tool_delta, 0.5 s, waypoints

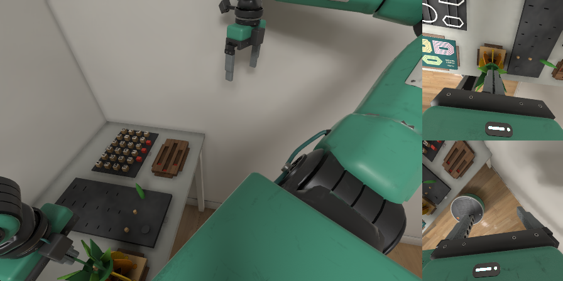R 92 252 546, 0 100 0, 67 0 74, 110. L -288 441 102, -1 100 0, 22 0 98, 2. Base. Camera 655, 0 71 70, 100 0 0

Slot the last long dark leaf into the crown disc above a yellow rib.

R501500500501501498501 L500500506500500500498 B500500500
